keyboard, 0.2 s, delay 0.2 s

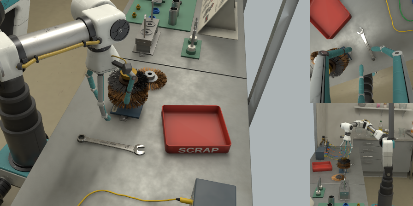R -78 619 665, 11 99 5, -92 12 -38, 74, tips 0 -42 200, 38 22 200, -38 22 200. Base. Camera 767, 5 67 74, 100 -7 0

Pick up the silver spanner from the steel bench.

> f27 s12 i1 q19 x31 thumb 0 2 0 index -1 -1 0 middle 5 -3 0
